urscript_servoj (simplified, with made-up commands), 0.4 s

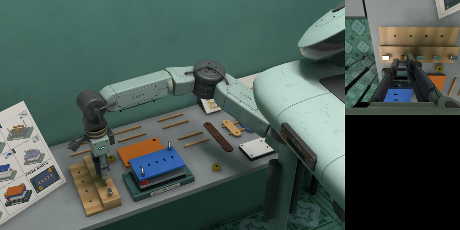R joints -23 105 -92 79 -75 91 4, 494 525 875, 0 0 -100, 99 13 0, 19. Torso joints 594. Base. Camera -557 571 1774, 80 -21 -57, -29 -96 -5
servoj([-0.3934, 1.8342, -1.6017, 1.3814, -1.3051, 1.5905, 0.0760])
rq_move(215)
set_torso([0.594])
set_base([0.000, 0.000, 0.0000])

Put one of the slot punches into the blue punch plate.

servoj([-0.2313, 1.9158, -1.4902, 1.5405, -1.2253, 1.6589, 0.1035])
rq_move(236)
set_base([0.000, 0.000, -0.0001])
